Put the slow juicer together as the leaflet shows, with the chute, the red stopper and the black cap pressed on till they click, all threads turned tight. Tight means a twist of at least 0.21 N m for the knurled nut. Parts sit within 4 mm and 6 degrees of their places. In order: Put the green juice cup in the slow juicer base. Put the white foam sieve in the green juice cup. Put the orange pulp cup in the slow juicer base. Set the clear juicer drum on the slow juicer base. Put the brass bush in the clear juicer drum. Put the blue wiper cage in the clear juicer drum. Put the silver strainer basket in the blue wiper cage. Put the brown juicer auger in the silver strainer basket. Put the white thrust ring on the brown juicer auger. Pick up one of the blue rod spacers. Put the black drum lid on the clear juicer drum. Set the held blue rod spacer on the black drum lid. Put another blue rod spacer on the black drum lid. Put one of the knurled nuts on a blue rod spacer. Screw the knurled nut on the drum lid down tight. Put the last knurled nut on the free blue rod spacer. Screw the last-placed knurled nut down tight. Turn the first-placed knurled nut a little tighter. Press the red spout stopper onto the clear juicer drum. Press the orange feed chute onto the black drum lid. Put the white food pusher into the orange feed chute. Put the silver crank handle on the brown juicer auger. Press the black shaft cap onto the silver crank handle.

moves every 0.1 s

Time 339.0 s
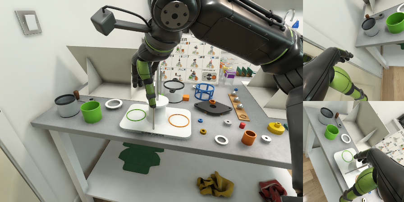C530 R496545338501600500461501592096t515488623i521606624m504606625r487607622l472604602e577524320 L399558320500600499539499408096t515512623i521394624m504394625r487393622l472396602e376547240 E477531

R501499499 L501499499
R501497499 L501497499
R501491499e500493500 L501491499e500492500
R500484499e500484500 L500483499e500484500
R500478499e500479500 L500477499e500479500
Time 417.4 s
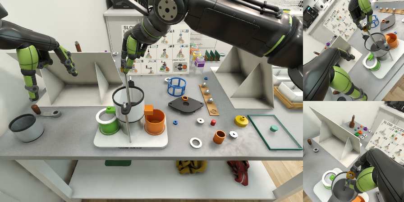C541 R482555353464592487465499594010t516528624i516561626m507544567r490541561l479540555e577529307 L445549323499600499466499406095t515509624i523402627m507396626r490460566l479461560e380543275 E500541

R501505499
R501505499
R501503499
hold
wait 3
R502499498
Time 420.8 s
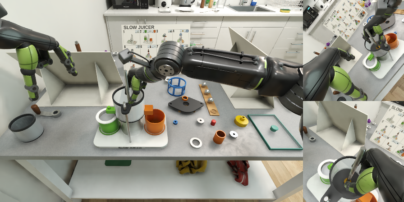C541 R482584352463592488464498593024t515519624i515574626m507544569r490541563l479540557e581543309 L445549323499600499466499406095t515509624i523402627m507396626r490460566l479461560e380543275 E500541

Rt500501500i500500499r500500502l500500502
Ri500499500r500500502
R501491499
R501476499l500499501e499486498
R501461499e498479497
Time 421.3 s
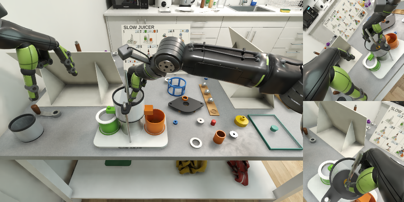C541 R482579352463592488465498594023t515520624i515573626m507544574r490540566l478540559e581541309 L445549323499600499466499406095t515509624i523402627m507396626r490460566l479461560e380543274 E500541

R501451498e496476496
R504447498e494476496
R508446497500500499500l501500500e497476494
R520457492501500497500e508478490
R537477485502500495500
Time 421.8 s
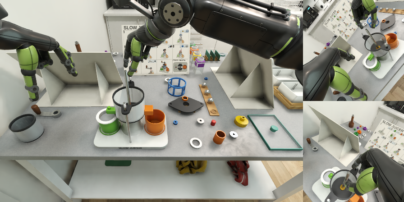C541 R486554351465593488465498594023t515520624i515573626m507544574r490540566l479539559e581528305 L445549323499600499466499406095t515509624i523402627m507396626r490460566l479461560e380543274 E500541

R549491481503500493500
R553495480503500492500
R552496480502500492500
R551497480502499492500e535499476
R551497480502499492500
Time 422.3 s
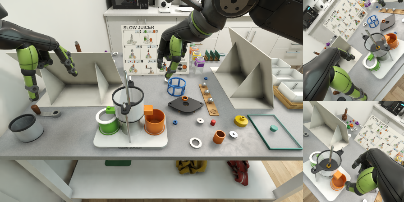C541 R513551342478597493464498593023t515520624i515573626m507544574r490540566l479539559e601526294 L445549323499600499466499406095t515509624i523402627m507396626r490460566l479461560e380543275 E500541

R551497480502500492500
R551496480502500491500
R552497480502500491500
R551497480502500492500e528506468
R549497481502500492500
